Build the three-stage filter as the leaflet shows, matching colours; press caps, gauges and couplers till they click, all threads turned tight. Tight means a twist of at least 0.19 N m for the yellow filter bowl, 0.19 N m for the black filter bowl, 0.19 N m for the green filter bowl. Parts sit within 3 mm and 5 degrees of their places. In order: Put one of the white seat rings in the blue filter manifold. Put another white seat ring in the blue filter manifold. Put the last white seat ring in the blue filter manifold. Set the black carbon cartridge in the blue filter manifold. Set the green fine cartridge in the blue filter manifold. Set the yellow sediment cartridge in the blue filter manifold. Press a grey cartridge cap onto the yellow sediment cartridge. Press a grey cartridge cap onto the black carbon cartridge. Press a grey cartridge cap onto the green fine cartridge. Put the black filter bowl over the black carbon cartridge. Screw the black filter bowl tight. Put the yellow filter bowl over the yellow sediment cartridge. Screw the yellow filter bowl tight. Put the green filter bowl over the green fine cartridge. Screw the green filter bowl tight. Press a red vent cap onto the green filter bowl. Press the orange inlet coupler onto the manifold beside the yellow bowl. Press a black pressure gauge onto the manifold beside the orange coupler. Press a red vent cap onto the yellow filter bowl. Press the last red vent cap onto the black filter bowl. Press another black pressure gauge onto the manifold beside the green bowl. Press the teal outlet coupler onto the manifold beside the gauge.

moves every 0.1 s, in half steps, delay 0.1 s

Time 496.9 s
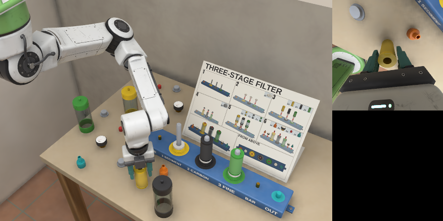C542 R475736429500600500598500518041e457648504

hold
hold
R500482500500500500496
R501462502e505470509
R505434506
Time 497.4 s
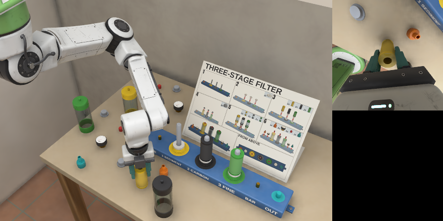C542 R475733429500600500598500518041e458645505

R512414511
R520406520
R528408529
R537414537e481430524
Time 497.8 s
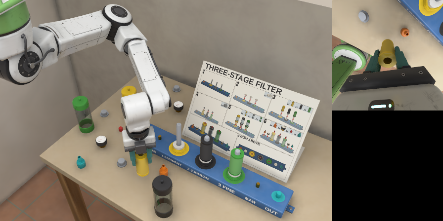C542 R478716433500600500598500518040e456632509

R547422544e477434523
R554434553e472446522
R560444559e472456519
R565452563
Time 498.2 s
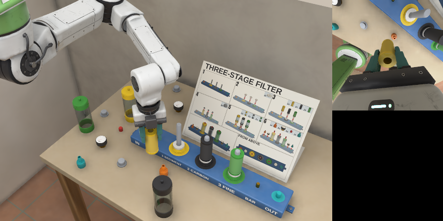C542 R489700443500600500598500518040e451620514

R568458566
R566466564
R561474561e494482502
R545492546
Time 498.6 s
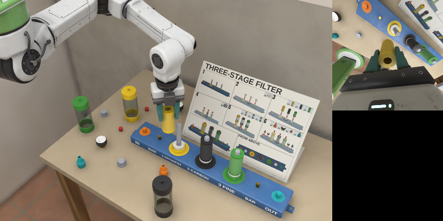C542 R503692456499600500598501518040e448616515

R526508527
R512512511
hold
hold
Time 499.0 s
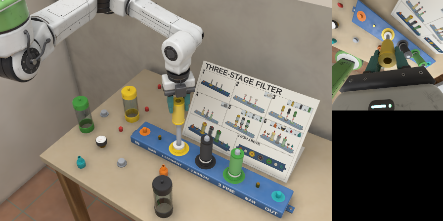C542 R508692462500600500598500518040e448616515

hold
hold
R500498500
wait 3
R499512498
R499524498
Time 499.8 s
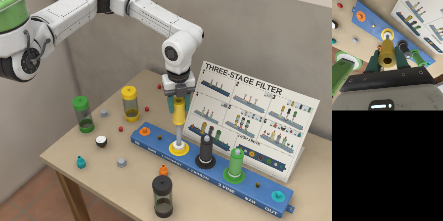C542 R508693462500600500598500518040e448617515

R500526500
R500524500
R500536500
R500554500
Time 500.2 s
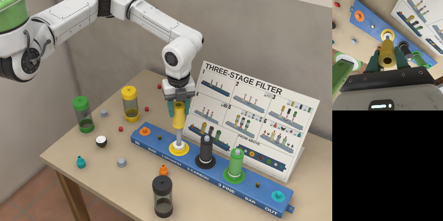C542 R508698461500600500598500518040e449621515

R500570500e508536493
R499576498
R500570500
R500560500
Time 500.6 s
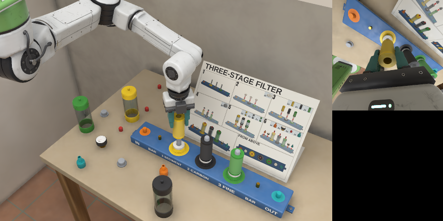C542 R508713461499600500598500518040e450630514

R500542500
R500526500
hold
R500502500
